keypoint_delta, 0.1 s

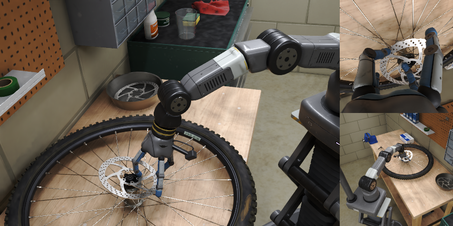R -92 689 695, -33 94 -12, -89 -35 -31, 39, tips 0 -25 123, 77 0 122, 0 27 123, -75 0 122. Camera 791, -3 58 81, 100 6 0

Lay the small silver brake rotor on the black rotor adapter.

R500499500487496495513506504t500510496i506500497m500482493r494500497
